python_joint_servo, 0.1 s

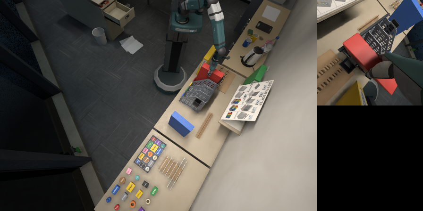R joints -35 44 93 42 61, 475 331 1138, -53 27 -80, 71 -36 -60, 67, tips 18 53 120, 25 136 105, 5 133 118. Torso joints 910. Base. Camera 1364 -154 2286, -37 0 -93, -8 100 3
arm.servo_j([-0.603, 0.774, 1.627, 0.734, 1.073])
arm.gripper.move(0.067)
arm.move_thumb(0.018, 0.053, 0.120)
arm.move_index(0.025, 0.136, 0.105)
arm.move_middle(0.005, 0.133, 0.118)
torso.move(0.910)
base.move(0.000, 0.000, 0.000)

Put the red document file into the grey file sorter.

arm.servo_j([-0.600, 0.806, 1.641, 0.682, 1.073])
arm.gripper.move(0.052)
arm.move_thumb(0.018, 0.066, 0.113)
arm.move_index(0.024, 0.135, 0.107)
arm.move_middle(0.006, 0.130, 0.120)
